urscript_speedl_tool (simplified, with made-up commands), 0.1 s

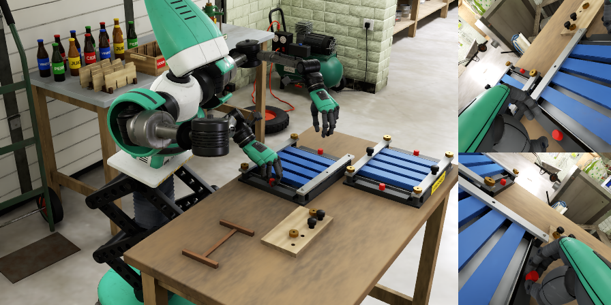R 127 900 1583, 17 99 -3, 76 -15 -63, 7, tips 16 37 123, 25 58 125, 6 60 125, -10 43 56, -22 42 51. L 308 835 1802, 4 100 -6, -44 7 90, 34, tips 15 -22 124, 24 -71 125, 6 -71 125, -10 -40 66, -22 -39 60. Base. Camera 940, 0 45 89, 100 0 0

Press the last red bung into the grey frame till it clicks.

right: speedl(in_tool([0.002, 0.002, -0.021, 0.00, 0.00, 0.00]), a=5)
right: rq_move(255)
right: set_thumb([0.000, 0.000, 0.000])
right: set_index([0.000, 0.000, 0.000])
right: set_middle([0.000, 0.000, 0.000])
right: set_ring([0.000, 0.000, 0.000])
right: set_little([0.000, 0.000, 0.000])
left: speedl(in_tool([0.000, 0.000, 0.000, 0.00, 0.00, 0.00]), a=5)
left: rq_move(165)
left: set_thumb([0.000, 0.000, 0.000])
left: set_index([0.000, 0.000, 0.000])
left: set_middle([0.000, 0.000, 0.000])
left: set_ring([0.000, 0.000, 0.000])
left: set_little([0.000, 0.000, 0.000])
set_base([0.000, 0.000, 0.00])
